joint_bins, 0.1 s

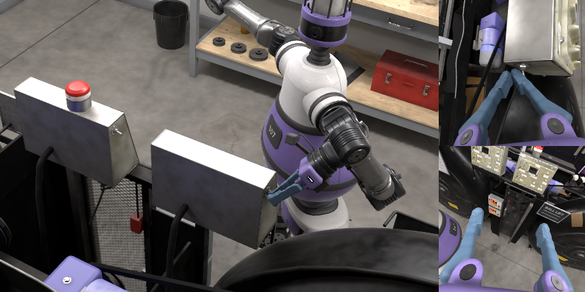R joints 96 65 -30 98 -56 88 -4, 391 -296 1499, 44 80 -40, 88 -48 -1, 100. L joints 146 75 -91 63 -87 101 -44, 435 640 1455, 71 -9 -70, -44 -84 -33, 0. Torso joints 321. Camera 896 1601 2510, -24 -72 -65, -96 28 4

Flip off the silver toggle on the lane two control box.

128 129 129 128 129 128 128 255 131 130 130 132 127 132 130 0 128
